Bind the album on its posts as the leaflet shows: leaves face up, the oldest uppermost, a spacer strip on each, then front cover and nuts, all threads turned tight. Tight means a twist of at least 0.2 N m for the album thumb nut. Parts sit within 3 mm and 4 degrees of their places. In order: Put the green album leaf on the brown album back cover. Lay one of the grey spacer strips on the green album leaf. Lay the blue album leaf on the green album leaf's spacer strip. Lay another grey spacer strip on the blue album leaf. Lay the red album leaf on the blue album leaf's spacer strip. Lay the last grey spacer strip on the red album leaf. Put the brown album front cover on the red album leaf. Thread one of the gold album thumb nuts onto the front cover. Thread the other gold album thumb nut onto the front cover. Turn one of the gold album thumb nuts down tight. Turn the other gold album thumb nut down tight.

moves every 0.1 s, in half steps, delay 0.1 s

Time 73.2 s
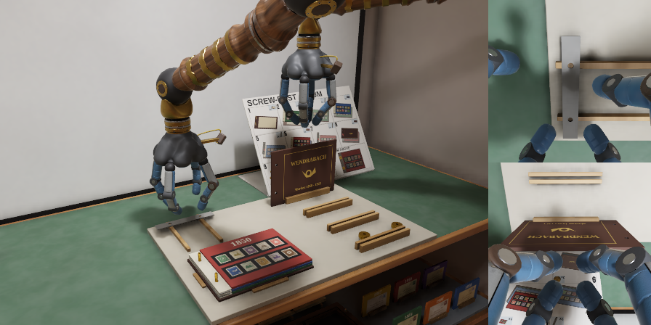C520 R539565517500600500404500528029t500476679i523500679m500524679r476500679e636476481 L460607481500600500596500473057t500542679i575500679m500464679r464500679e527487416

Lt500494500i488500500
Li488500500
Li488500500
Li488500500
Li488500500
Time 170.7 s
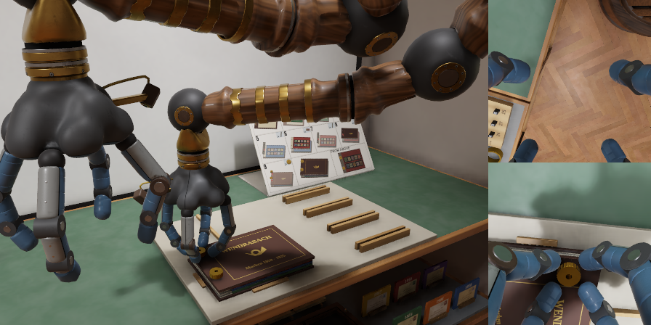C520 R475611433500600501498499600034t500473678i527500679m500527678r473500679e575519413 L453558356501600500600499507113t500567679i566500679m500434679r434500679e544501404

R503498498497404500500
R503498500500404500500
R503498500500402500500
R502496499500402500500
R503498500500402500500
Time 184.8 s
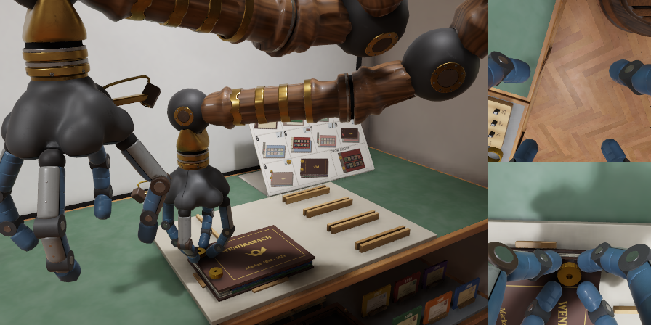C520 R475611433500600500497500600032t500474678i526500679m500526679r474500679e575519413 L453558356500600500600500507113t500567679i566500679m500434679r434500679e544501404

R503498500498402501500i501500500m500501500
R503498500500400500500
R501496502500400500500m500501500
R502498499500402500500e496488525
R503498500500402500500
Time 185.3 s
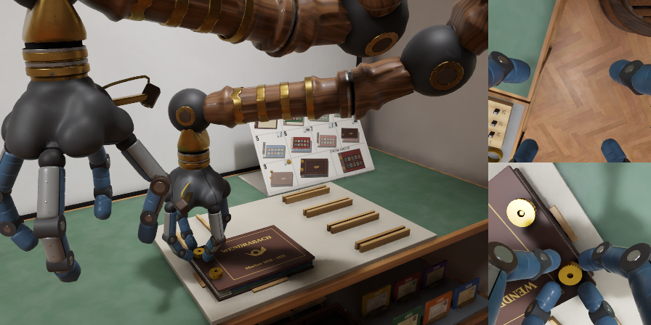C520 R475611433500600500423500563034t500473679i527500679m500527679r473500679e576517418 L453558356500600500600500507113t500567679i566500679m500434679r434500679e544501404

R504498499500402500500
R502496499500402500500
R502498499499402498500
R503498500499400498500
R503498500500400500500
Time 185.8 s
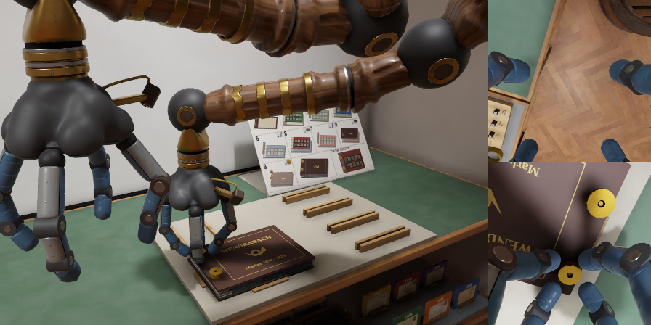C520 R475611433500600500403500475034t500473679i527500679m500527679r473500679e575515423 L453558356500600500600500507113t500567679i566500679m500434679r434500679e544501404

R502498499498402501500
R503498498498402501500e495484524
R504498499500402500500
R503496500500402500500
R503498498500400500500
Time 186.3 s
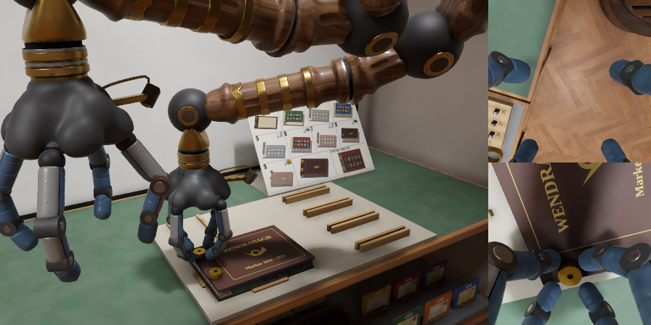C520 R475611433500600500473500404034t500473679i527500679m500527679r473500679e575512428 L453558356500600500600500507113t500567679i566500679m500434679r434500679e544501404

R503496500500400500500
R502498499500402500500
R502498499500402500500
R503498500498402501500e489480523
R504498499498402501500t500501500i499500500m500499500r501500500
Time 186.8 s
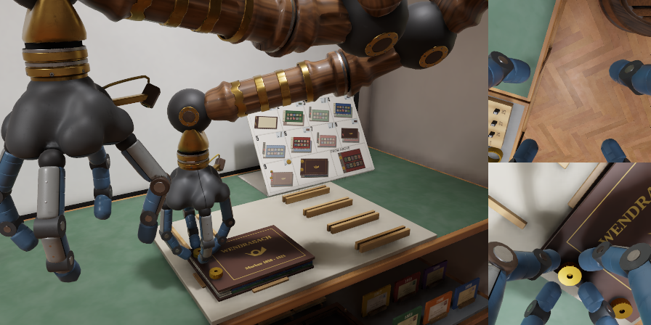C520 R475611433500600501555500416034t500473679i527500679m500527679r473500679e574508433 L453558356500600500600500507113t500567679i566500679m500434679r434500679e544501404

R503498500500402500500t500505500i494500500m500494500r505500500
R503500498500402500500i491500500m500490500
R503500500500424500500t500505500i495500500m500495500r506500500
R502500499500464500500t500505500i495500500m500494500r506500500
R502500499t500503499i496500498m500496498r504500498
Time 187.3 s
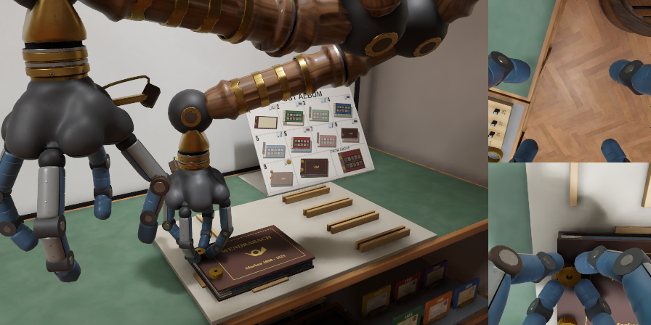C520 R475611433500600500598500482023t500478679i521500679m500521679r478500679e573504437 L453558356500600500600500507113t500567679i566500679m500434679r434500679e544501404

Rt500507496i487500493m501486493r512500493
Rt500512492i480499488m501479487r519500488
Rt500515491i478499487m501477486r522501487
Ri478499487
Rr521501487
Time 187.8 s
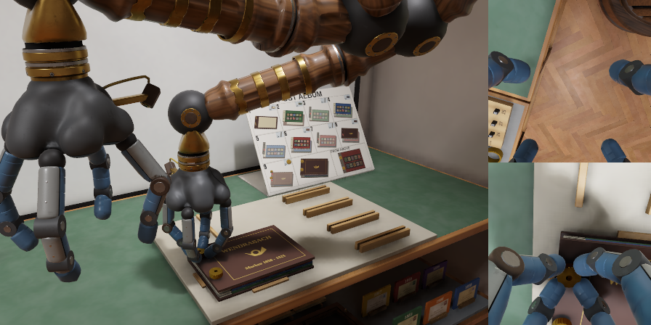C520 R475612433500600500599500483019t500480678i519500678m500519678r480500678e573504437 L453558356500600500600500507113t500567679i566500679m500434679r434500679e544501404

R502498499500506500500t500516490i474500484m500474483r525500484
R502498499500542500500t500520487i469500479m500469479r530500480
R503498500500582500500t500521487i468500478m500468478r531500479
R503500500500600500500m499468478
R502498499500602500500i469504479m496469479r530496480e502510486
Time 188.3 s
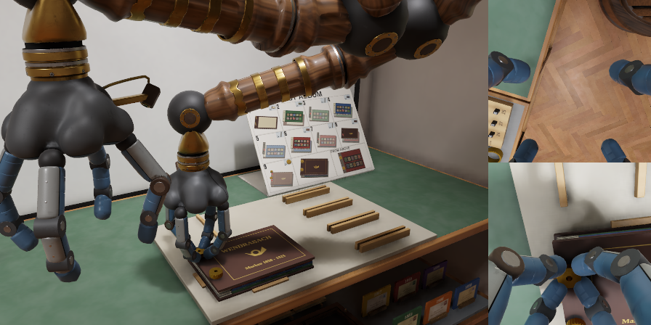C520 R475612433500600500583500444017t500482677i518497677m503518678r482503677e573507434 L453558356500600500600500507113t500567679i566500679m500434679r434500679e544501404

R502498499501600502500
R503500500501600502500i469507479m494469479r529494480
R503500500500602500500
R503500500500602500500m493469478r529493480
R502500499500602500500
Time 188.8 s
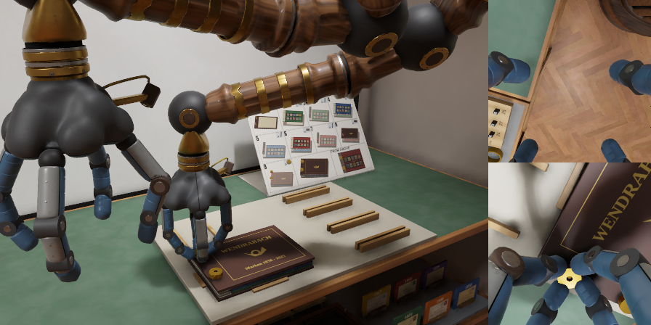C520 R475612433500600500492500400016t500482677i518497677m503518678r482503677e575511429 L453558356500600500600500507113t500567679i566500679m500434679r434500679e544501404

R502498499500602500500i469507478r529492480
R503498500502600499500e497506485
R503500500502600499500t501519488i469508478m493469478
R503500500501602502500
R503498500501602502500
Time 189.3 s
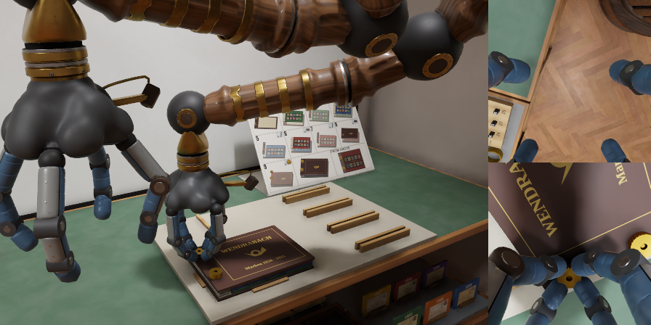C520 R475612433500600500413500451017t500482677i518499677m501518678r481501677e575514424 L453558356500600500600500507113t500567679i566500679m500434679r434500679e544501404

R503498500500600500500
R503500500500600500500
R503500500500602500500
R503500500500602500500e495500486
R504500499500602500500t501520488i470504480r530494480
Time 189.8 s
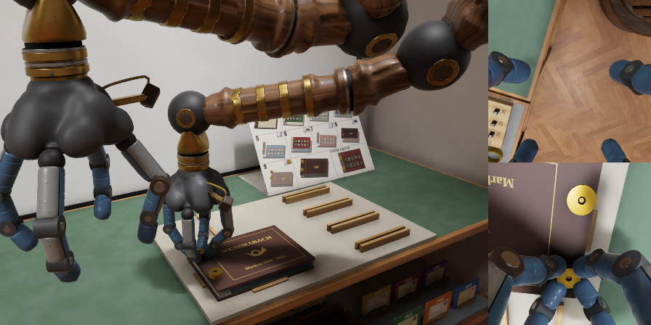C520 R475612433500600500410500543017t500481677i517501677m500518678r481501678e575517419 L453558356500600500600500507113t500567679i566500679m500434679r434500679e544501404

R504500499500602500500
R504500499500602500500
R504500499500600500500
R504500499500600500500
R503500498500602500500
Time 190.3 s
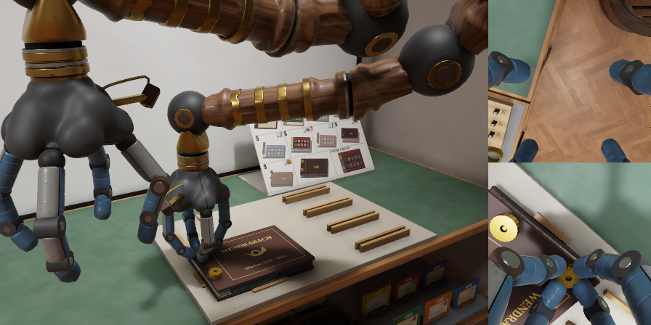C520 R475612433500600500475500597017t500481677i517501677m500518677r481501678e574518414 L453558356500600500600500507113t500567679i566500679m500434679r434500679e544501404

R505500496500602500500
R505500496501602502500e497504490
R503500498501600502500
R503500498500572500500t501520487m493470479r530492479
R503498498500530500500
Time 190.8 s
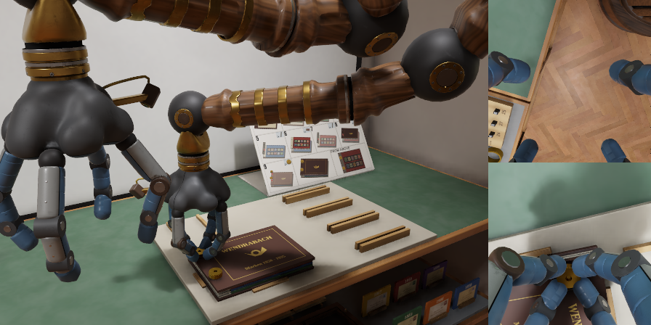C520 R475612433500600500563500578016t500481677i518500677m502517677r482501677e574519410 L453558356500600500600500507113t500567679i566500679m500434679r434500679e544501404

hold
hold
R503498498500544500500
R503498498500580500500t501520488i470507479m491470479r530491480
R503498498500560500500
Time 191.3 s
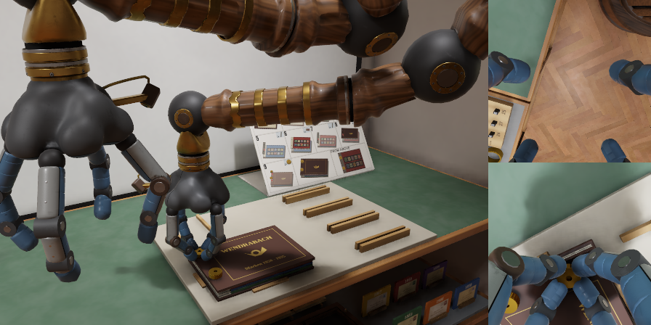C520 R475612433500600500586500551016t500481677i518499677m503517677r482501677e574520408 L453558356500600500600500507113t500567679i566500679m500434679r434500679e544501404

hold
hold
hold
R503498498500532500500t501520487i470509479m489470479r529490479
R503498498500556500500e494496502
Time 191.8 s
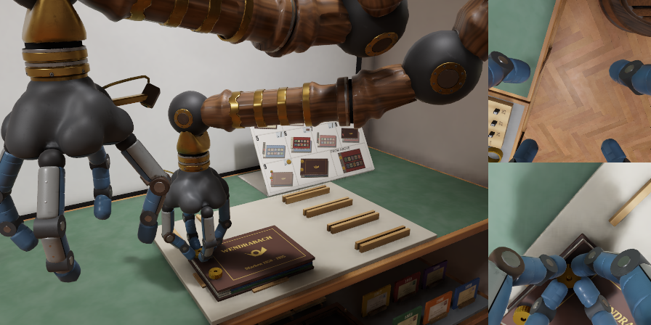C520 R475612433500600500591500541016t500481677i518498677m502517677r482501677e574520407 L453558356500600500600500507113t500567679i566500679m500434679r434500679e544501404

R502498496500542500500t501520487i470510479m488470479r529489479
Rt501520487r529489480
Rt501520487
Rt501520488i470511479r529488480
R502498499t501515491i477504486m495476485r523496486
Rt500505497i492503496m496492496r508497496
R502496499t500499500i501500500m500501500r499500500
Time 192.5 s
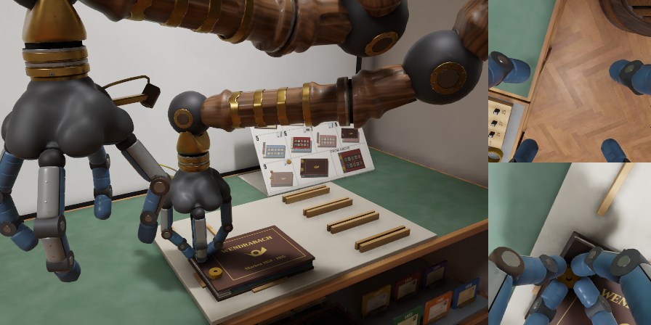C520 R475612433500600500598500519017t500481677i518498677m503517677r482502677e574520408 L453558356500600500600500507113t500567679i566500679m500434679r434500679e544501404

R502492499t500499500i501501500
R502490499t500498500i501501500m499502500r498499500
R502484499t500498499i501501499m499501499r498499499
R504474499t500496499i503501499m499503499r496499499
R514462495t500498500i504500500m499504500r496500500
